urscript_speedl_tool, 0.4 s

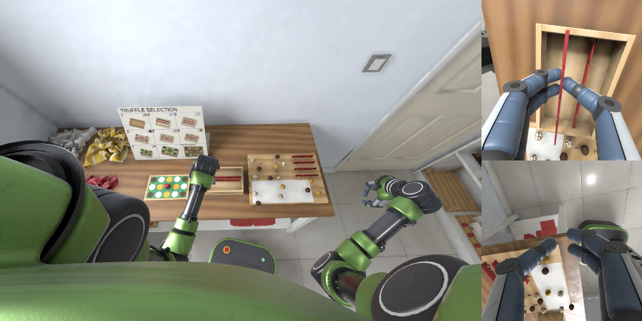R 535 742 239, 0 100 0, -6 0 -100, 13, tips 0 -16 145, 12 15 147, -12 15 147. L -143 815 357, -7 99 -11, -4 10 99, 0, tips 0 8 145, 12 -7 146, -12 -7 146. Base. Camera 1709, 0 87 49, 100 0 0

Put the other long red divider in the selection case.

speedl(in_tool([0.000, 0.000, 0.000, 0.00, 0.00, 0.00]), a=5) # right
rq_move(227) # right
set_thumb([0.000, 0.000, 0.000]) # right
set_index([0.000, 0.000, 0.000]) # right
set_middle([0.000, 0.000, 0.000]) # right
speedl(in_tool([-0.009, 0.001, 0.015, -0.02, 0.00, 0.02]), a=5) # left
rq_move(255) # left
set_thumb([0.000, 0.000, 0.000]) # left
set_index([0.000, 0.000, 0.000]) # left
set_middle([0.000, 0.000, 0.000]) # left
set_base([0.000, 0.000, 0.000])
